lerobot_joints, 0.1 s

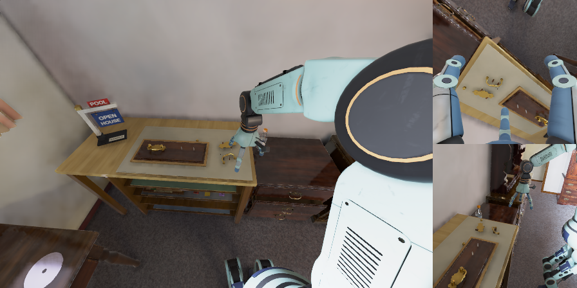R joints -6 11 105 -1 55 -84, 437 45 243, 0 0 -100, 0 100 0, 142, tips 0 -82 147, 71 41 147, -71 41 147. Torso joints 273. Base. Camera 51 201 724, 69 -7 -72, -10 -99 0
{"j1.pos": -5.9, "j2.pos": 11.5, "j3.pos": 105.1, "j4.pos": -0.9, "j5.pos": 55.4, "j6.pos": -83.6, "grip.pos": 100, "thumb_x.pos": 0.0, "thumb_y.pos": -81.8, "thumb_z.pos": 146.7, "index_x.pos": 70.7, "index_y.pos": 40.8, "index_z.pos": 146.7, "middle_x.pos": -70.7, "middle_y.pos": 40.7, "middle_z.pos": 146.8, "t1.pos": 273.1, "forward.pos": 0.0, "left.pos": 0.0, "turn_left.pos": 0.0}

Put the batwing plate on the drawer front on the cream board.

{"j1.pos": -5.9, "j2.pos": 11.5, "j3.pos": 105.1, "j4.pos": -1.0, "j5.pos": 55.4, "j6.pos": -83.6, "grip.pos": 100, "thumb_x.pos": 0.0, "thumb_y.pos": -81.8, "thumb_z.pos": 146.7, "index_x.pos": 70.7, "index_y.pos": 40.7, "index_z.pos": 146.8, "middle_x.pos": -70.7, "middle_y.pos": 40.7, "middle_z.pos": 146.8, "t1.pos": 273.1, "forward.pos": 48.2, "left.pos": 28.3, "turn_left.pos": -3.1}
